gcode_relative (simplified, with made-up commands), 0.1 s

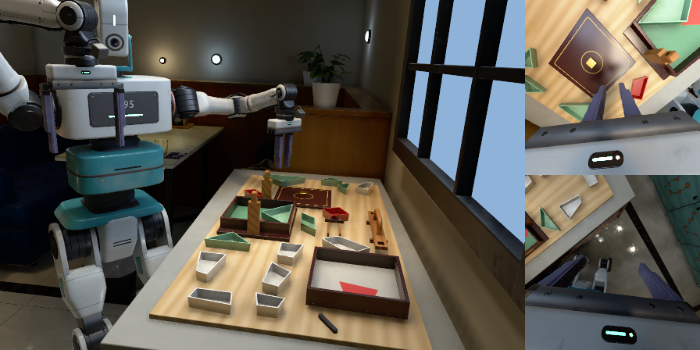R 401 -183 323, 0 0 -100, 0 -100 0, 128. L 234 538 143, 0 -1 -100, 7 -100 1, 32. Base. Camera 1326 -443 519, -75 61 -27, 62 78 4

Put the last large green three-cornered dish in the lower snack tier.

T2 G91 G1 X-18.5 Y18.0 Z-9.9 A-0.1 B0.3 C5.0 S31.9
